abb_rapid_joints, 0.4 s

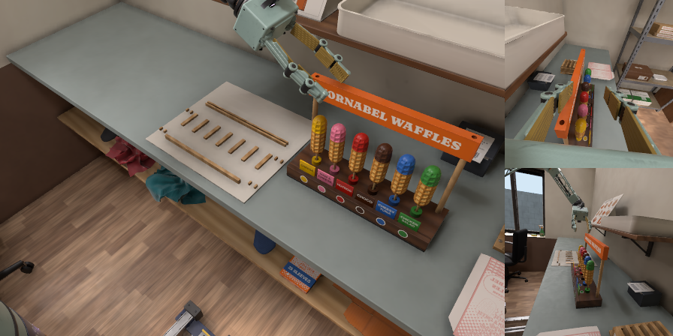R joints -6 48 89 -66 72 134, 893 -210 1107, 1 -87 -50, -100 -1 0, 80. Torso joints 154. Camera 252 -576 1622, 48 47 -74, 65 -76 -7
MoveAbsJ [-5.6,47.5,89.4,-65.5,71.9,134.1], vmax, fine, tool0;
g_MoveTo 79.7;
Set_torso [154.5];

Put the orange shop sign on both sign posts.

Stop;
